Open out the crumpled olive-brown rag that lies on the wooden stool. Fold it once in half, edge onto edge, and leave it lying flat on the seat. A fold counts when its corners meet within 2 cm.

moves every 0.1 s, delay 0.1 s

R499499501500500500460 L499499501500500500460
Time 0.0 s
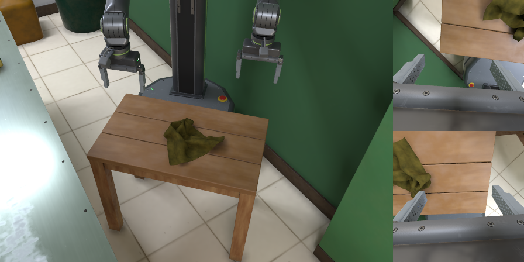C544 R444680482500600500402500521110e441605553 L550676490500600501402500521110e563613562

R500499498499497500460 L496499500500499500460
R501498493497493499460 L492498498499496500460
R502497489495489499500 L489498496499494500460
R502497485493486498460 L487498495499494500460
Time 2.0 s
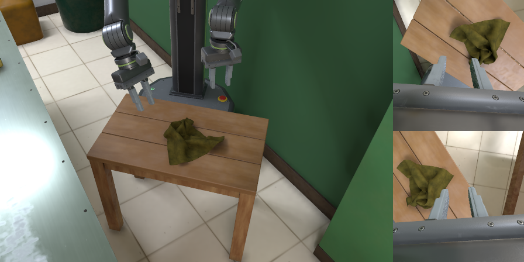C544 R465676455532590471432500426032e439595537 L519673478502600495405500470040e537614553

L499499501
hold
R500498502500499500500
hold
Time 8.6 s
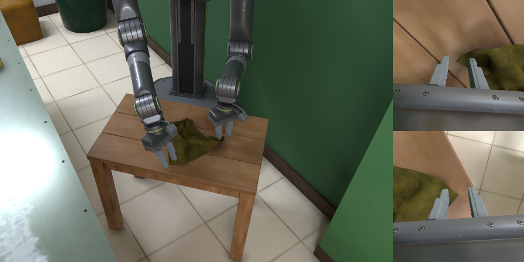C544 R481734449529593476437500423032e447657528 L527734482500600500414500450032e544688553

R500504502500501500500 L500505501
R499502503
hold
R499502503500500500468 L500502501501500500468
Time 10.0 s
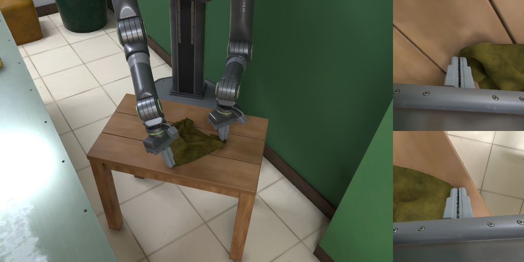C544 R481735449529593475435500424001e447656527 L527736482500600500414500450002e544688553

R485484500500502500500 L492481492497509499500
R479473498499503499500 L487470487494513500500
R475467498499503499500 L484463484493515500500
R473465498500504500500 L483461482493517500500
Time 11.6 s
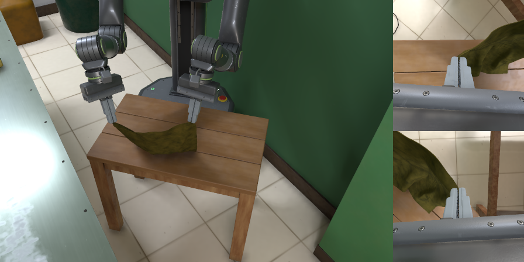C544 R438683448518592466418495443001e428664532 L497682447482594472408494538001e529672518

R481467502499505503500 L480468474495517501500
R485472502499504502500 L483473478496514501500
R489478502499503502500 L487480484497511501500
R494488502 L494488492498506501500
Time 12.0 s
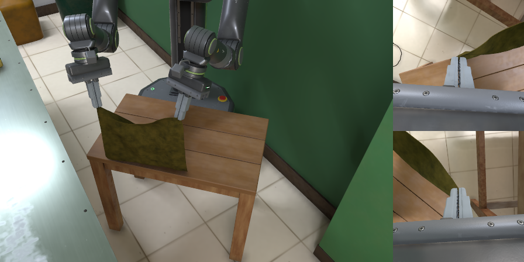C544 R430669448512593465415491449001e422660528 L488669436474592471420496560001e527661506

hold
L500499501
hold
hold
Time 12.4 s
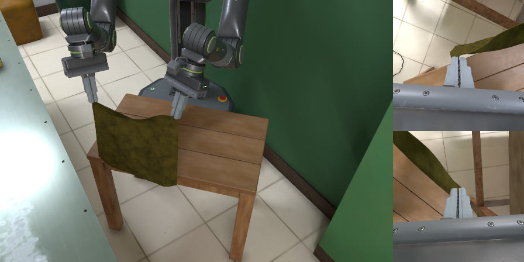C544 R428666449511593464414490450001e421659527 L487666434471591471423496564001e527659504

hold
R500499501
R500499502
hold
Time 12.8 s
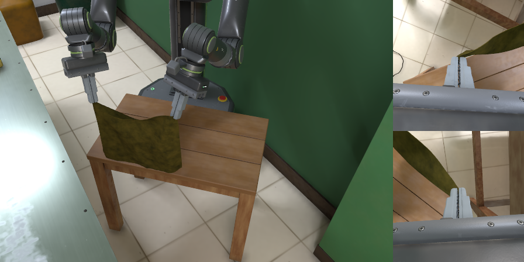C544 R428666449511593464414490450001e421659527 L486666434471591471423496564001e527659504

R500499501
hold
hold
hold
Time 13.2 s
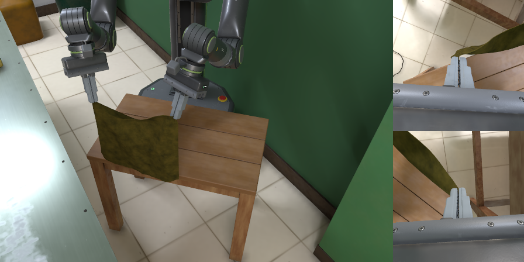C544 R428666449511593464414490450001e421659527 L486666434471591471423496564001e527659504

hold
hold
hold
hold
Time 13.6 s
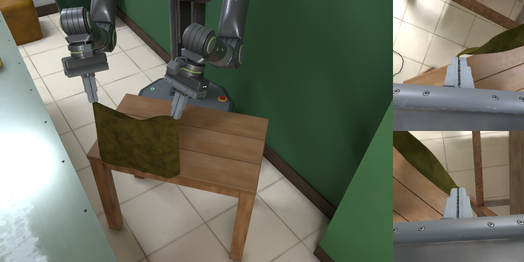C544 R428666449511593464414490450001e421659527 L486666434471591471423496564001e527659504

hold
hold
hold
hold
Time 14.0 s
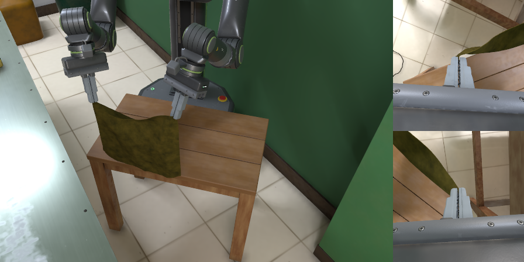C544 R428666449511593464414490450001e421659527 L486666434471591471423496564001e527659504

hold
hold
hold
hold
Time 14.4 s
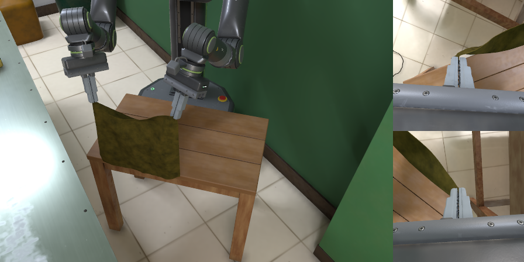C544 R428666449511593464414490450001e421659527 L486666434471591471423496564001e527659504

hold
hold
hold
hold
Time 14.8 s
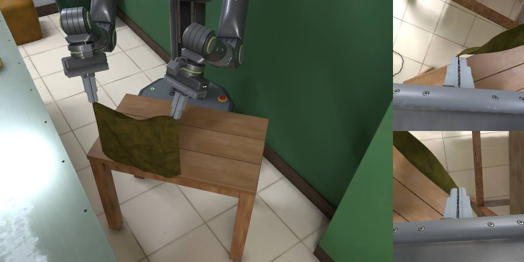C544 R428666449511593464414490450001e421659527 L486666434471591471423496564001e527659504

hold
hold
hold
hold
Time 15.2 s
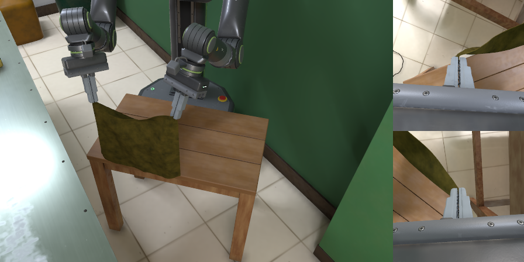C544 R428666449511593464414490450001e421659527 L486666434471591471423496564001e527659504

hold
R500501501 L500501501
R499513501501501500500 L501513500500503499500
R499528501502501499500 L501528500501506498500
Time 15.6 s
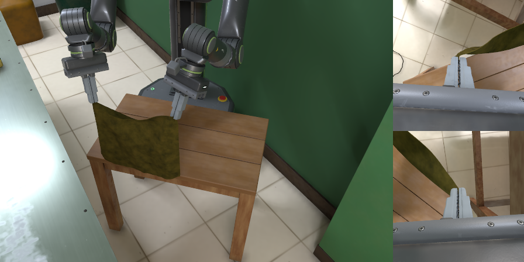C544 R428669449510593465414491450001e421660528 L487669433472592472424497565001e527660504

R498541500503500499500 L501541499502509497500
R497549500503500499500 L502549499502511496500
R498552502503500498500 L503552501502510496500
R499551504503500498500 L503551504501509496500
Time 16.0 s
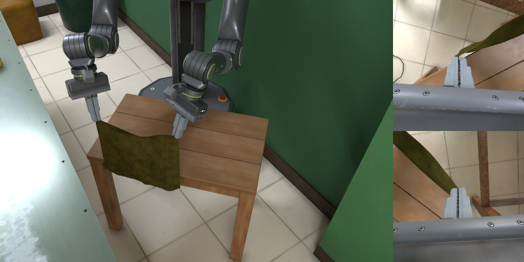C544 R427687449512594469414494450001e422664532 L487687433473594479433498575001e527663507

R501549510503500498500 L504549509501508498500
R503547516503500497500 L505547515502507499500
R505543522503500497500 L506543522503505500500
R507539528502500496500 L507539528504503501500
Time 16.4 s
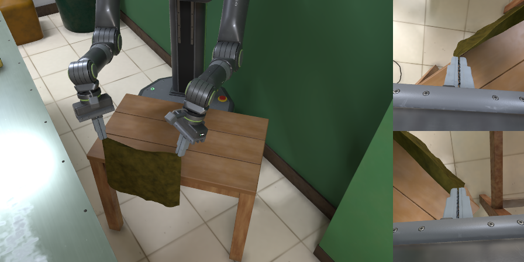C544 R428709453516595474414501450001e422670539 L489709437473595485443497582001e528668513

R509533534502500495500 L509533534504502501500
R510527540503500495500 L510527540504502500500
R511519544503501494500 L511520544505502499500
R512513546502501494500 L511514546505501499500
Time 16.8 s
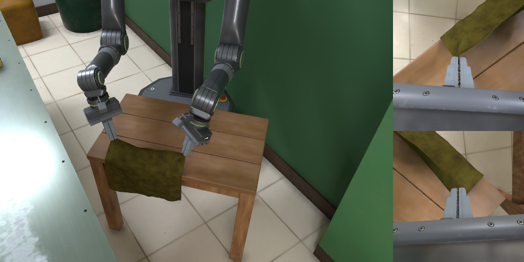C544 R432723469523595478414509450001e426679552 L493723453472596492445491583001e531677525

R512509547502500494500 L512510547505500499500
R512508547502500494500 L512508548505500499500
R512507546502500494500 L512506547504501500500
R511505546502500495500 L512506545503501501500
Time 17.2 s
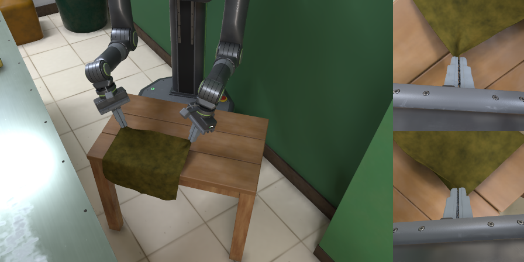C544 R438727493533592480415519451001e433687575 L499728477473596499446486583001e533686547

R511504545502500495500 L511505544503500501500
R512504544501500495500 L511504545503500501500
R511503544501500495500 L511503544502500502500
R511503542501500496500 L511503542502500502500
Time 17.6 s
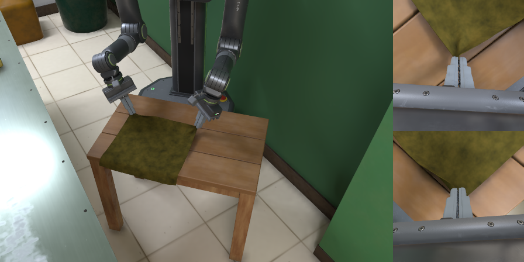C544 R443729510538590481416525451001e438688588 L504730494471596502446482582001e535689561

R510503536501501496500 L509503536
R507502527 L506502528502500501500
R504501515 L503501515
R501500505500500499500 L501500504
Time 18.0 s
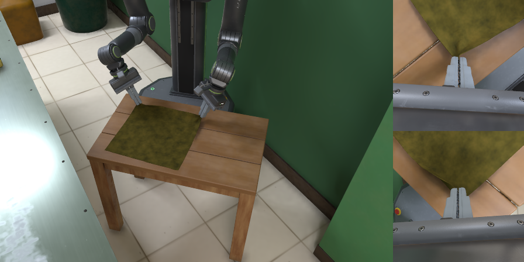C544 R447730524542589482417530453001e446687603 L508731508470595504446479582001e536689576

hold
hold
hold
hold
R499494496501500501500 L498494493500501499500
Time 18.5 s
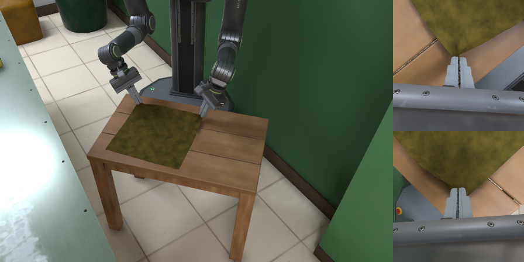C544 R447730524543588481417530453001e446687604 L508731508469595504446479582001e536689577

R497488492 L494488485500502499500
R495484487501500501500 L491483477501503498500
R493481484501500502500 L490481471501503497500
R491480478501501504500 L488480468500503497500
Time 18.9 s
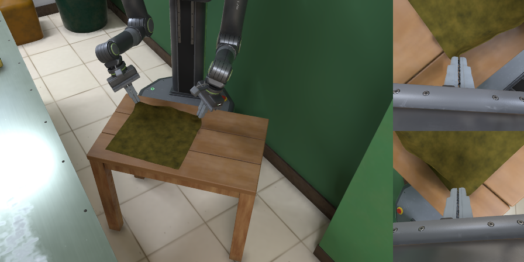C544 R445724519541590483417529453001e443688597 L504724498473596506449480583001e534689564

R490481472501501504500 L488481466499504497500
R489485467501500505500 L488485464498503496500
R487489463502500506500 L487489462497503496500
R487495462503501507500 L486494462497503495500
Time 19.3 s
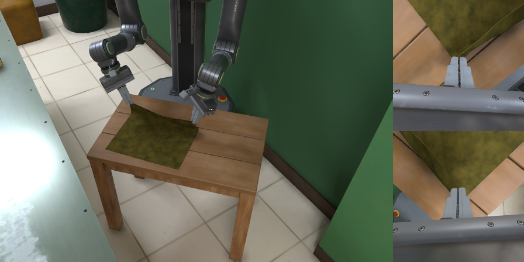C544 R440718506534593484414524454001e439688585 L499718484478597506451484586001e530687551

R487501462503501508500 L487500462497503494500
R488506464503501508500 L488506464497503494500
R489509467504501508500 L489509467498503494500
R490512470504501508500 L490512470498502495500
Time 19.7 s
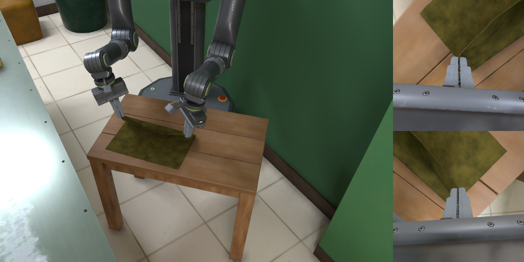C544 R434720488522597491411516457001e431684563 L493720466488599504455491589001e523679532

R490513473503501508500 L491513473498501496500
R492511479502500507500 L493511479498501496500
R494508485501500505500 L495507485498501497500
R497504492 L497503492
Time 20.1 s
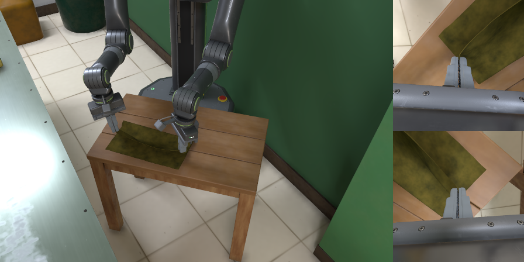C544 R431725479513599495410509458001e430680555 L490725456494600502456496590001e520674524

hold
hold
hold
L500500501500500499500
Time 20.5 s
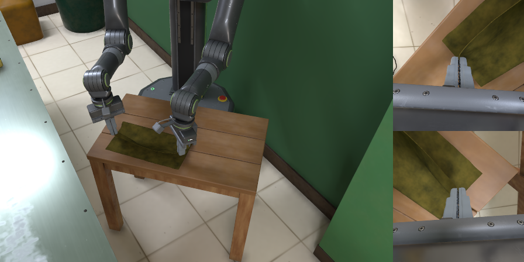C544 R430725477511599495410508458001e429679553 L489726455494600501456496590001e520673523

R500500500
R499502497502500499500 L499502497501500501500
R497504494504500497500 L498504494502500502500
R496506490505500495500 L497506491503500503500
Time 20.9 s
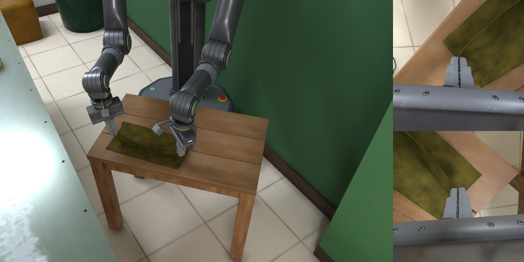C544 R429727476514599498410511458001e427678550 L489727454494600503456495590001e520671520

R494508489506500494500 L496508489504500503500
R495509490506500495500 L497508490504500503500
R496509492505499497500 L498509492503500502500
R498508495504499498500 L498508495503500501500
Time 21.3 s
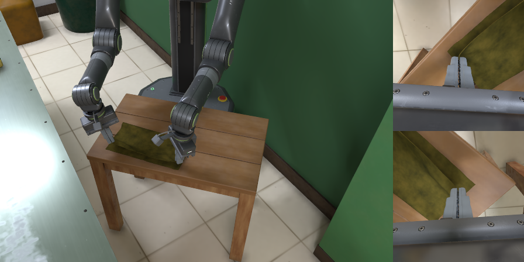C544 R427731471521598507411522459001e421671540 L487732449490599509456487589001e520665511

R498506497502500498525 L498505497502500501524
R499503499501500499500 L500502499
hold
hold
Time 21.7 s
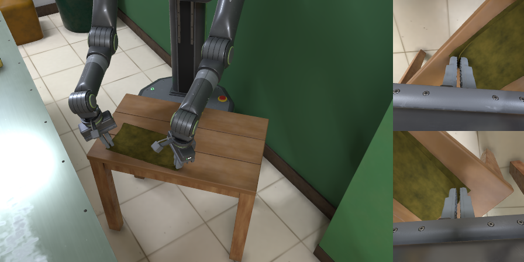C544 R427733470522597510412524459019e419669537 L486733448489599511456485589019e519661508

hold
hold
R500498500 L500498501
R499493500498500501500 L501493500499500499500
R497485499497500503500 L502485498498500499500
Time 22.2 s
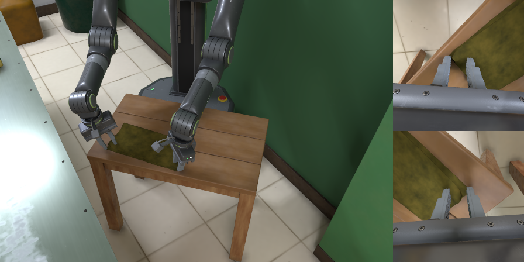C544 R427733470522597509412524459026e419669538 L487733448489599511456485589025e519662508

R497476501495500505500 L501475500496500498500
R499469502494501506500 L501469504494500497500
R501469503494501505500 L500470507494500497500
R502475503495500504500 L500475507496500497500
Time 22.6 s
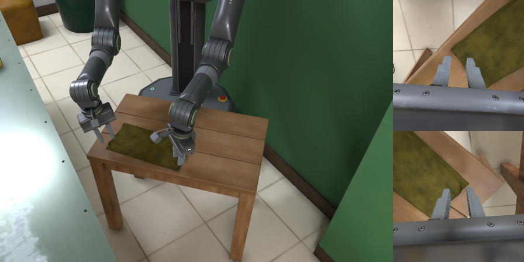C544 R426722470515599501410514458026e422673543 L487722448492600504456493590025e519667515

R502486502497500502500 L500486504498500498500
hold
hold
L500499501
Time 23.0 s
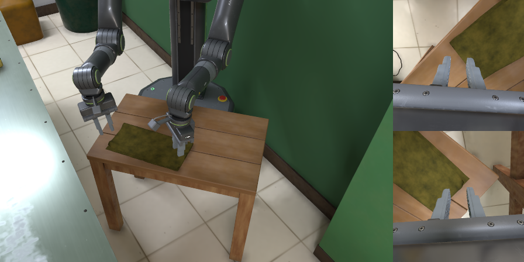C544 R426717470512599497410510458026e424674544 L487717449495600501456497590025e519668516

R500500502500500501474 L501497501500500500540
R504507504500498504500 L508492500499500501540
R510515507499496508500 L517486498497500501540
R515523511498494511500 L525479496496500501540
